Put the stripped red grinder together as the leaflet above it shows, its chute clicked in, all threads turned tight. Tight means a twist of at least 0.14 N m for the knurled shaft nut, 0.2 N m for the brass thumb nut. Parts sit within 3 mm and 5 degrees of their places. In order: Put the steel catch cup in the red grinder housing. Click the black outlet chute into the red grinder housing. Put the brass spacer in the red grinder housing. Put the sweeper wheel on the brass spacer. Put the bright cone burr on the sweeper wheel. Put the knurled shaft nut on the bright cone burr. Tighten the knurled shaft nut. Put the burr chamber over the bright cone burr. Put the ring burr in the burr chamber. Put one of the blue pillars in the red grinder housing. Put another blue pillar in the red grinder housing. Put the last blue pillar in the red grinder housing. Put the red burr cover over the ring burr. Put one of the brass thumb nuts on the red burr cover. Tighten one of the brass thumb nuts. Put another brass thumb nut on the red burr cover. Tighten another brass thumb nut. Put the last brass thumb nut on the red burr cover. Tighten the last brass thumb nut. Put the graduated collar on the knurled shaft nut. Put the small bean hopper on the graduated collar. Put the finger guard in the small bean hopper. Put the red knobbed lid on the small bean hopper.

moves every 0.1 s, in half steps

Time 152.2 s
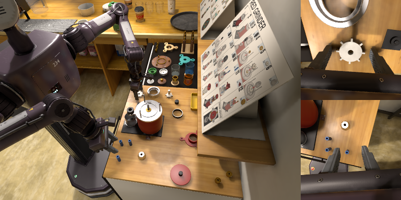C549 R451667337535593505514500401043e370593286 L465714447500600500474500403077e446615512

hold
L498500501
L498498501500500500460
L498498501500500500460
L497498499500500500460
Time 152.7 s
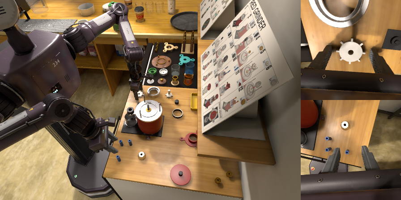C549 R451667337535593505514500401043e370593286 L465714447500600500474500403077e446615512

hold
hold
L498498501500500500460
L498498501500500500490
L498498501500500500490
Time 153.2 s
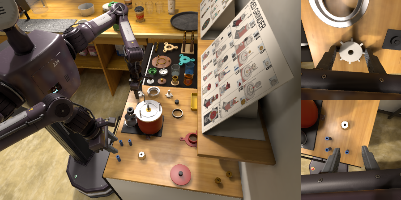C549 R451667337535593505514500401043e370593286 L465714447499600500474500403058e446615512

L497498499500500500490
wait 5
L498484501
L499464498
L498442486
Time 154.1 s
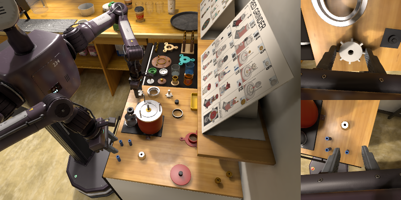C549 R451667337535593505514500401043e370593286 L465710447499600500474499403058e445614513

L499428470502502499500
L499420455
L500418446502504499500e536456460
L500418442500504500500e533438452
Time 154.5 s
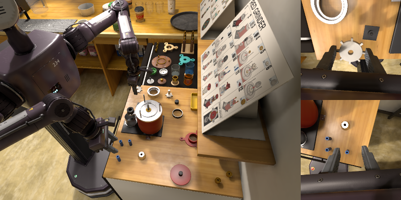C549 R451667337535593505514500401043e370593286 L465694438500600500472500404058e450608507

L500418442500504500500e525420445
L499418440500504500500e517412441
L503420438500504500500e509414438
L510424433e505422433
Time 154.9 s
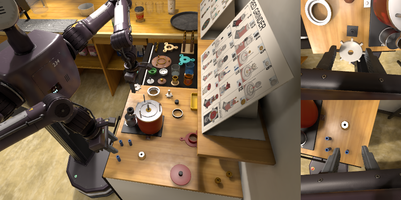C549 R451667337535593505514500401043e370592286 L466676425501600500469501405058e453590495

L515430431500502500500e501428428
L524438426500504500500e501434422
L531446423e506450418
L539460420498502501500e510470414
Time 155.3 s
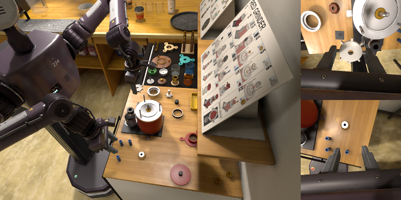C549 R451667337535593505514500401043e370592286 L471662409500600501467501405058e454576479

L542474418
L543488424
L539500437
L525520460
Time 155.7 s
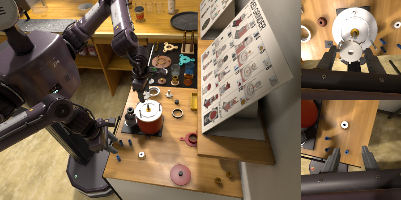C549 R451667337535593505514500401043e370593286 L481659392500600501467500406058e456574461

L509536485
L502534499500500500500
L500522504
L497510503
